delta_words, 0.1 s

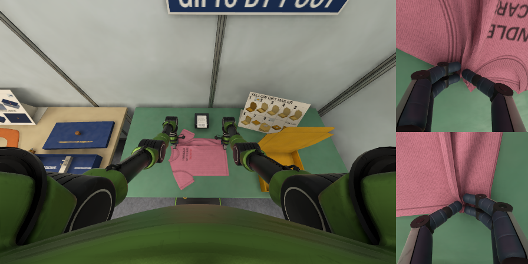R 204 977 402, 0 100 0, 1 0 100, 1, tips 0 -8 140, 12 10 143, -12 10 143. L -177 977 407, 0 100 0, -1 0 -100, 2, tips 0 9 140, 12 -10 143, -12 -10 143. Base. Head 0 62. Camera 993, 0 88 47, 100 0 0

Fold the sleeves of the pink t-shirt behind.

R right 0 open 5t500495504i500502502m500503503 L near 1 open 7t500506503i500496502m500496502
